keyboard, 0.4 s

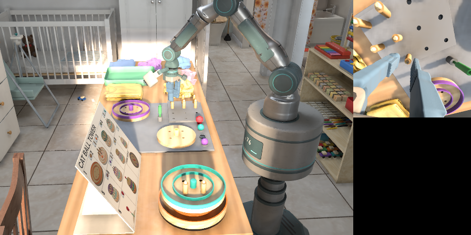R -20 744 1606, 0 100 1, -61 1 -79, 30. Base. Camera 823, 0 47 88, 100 -1 0

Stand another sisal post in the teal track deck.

> d1 f27 w2 x5
